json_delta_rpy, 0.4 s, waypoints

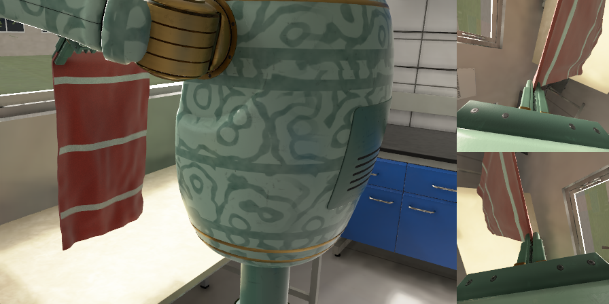R 481 -169 610, 67 31 -68, 71 0 70, 3. L 482 104 614, 71 0 -71, -71 -1 -71, 3. Base. Camera -388 700 684, 55 -79 -27, -82 -58 3

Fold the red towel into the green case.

{"right": {"position": {"x": -0.1, "y": -0.3, "z": 0.1}, "rotation": {"roll": -0.1, "pitch": -0.1, "yaw": 0.0}, "grip": 0.00}, "left": {"position": {"x": -0.1, "y": 0.3, "z": 0.2}, "rotation": {"roll": 0.1, "pitch": 0.0, "yaw": 0.0}, "grip": 0.00}, "base": {"forward": 0.0, "left": -12.8, "turn_left": 0.0}}
